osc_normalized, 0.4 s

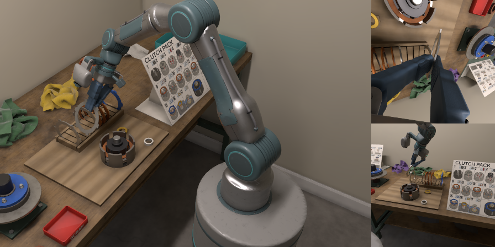R 606 170 203, 3 49 -87, -11 87 48, 2. Base. Camera -407 745 1108, 52 -55 -65, -69 -72 5

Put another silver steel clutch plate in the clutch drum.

[-0.410, -0.280, 0.015, 0.760, 0.014, -0.273, 1.00, 0.000, 0.000, 0.000]
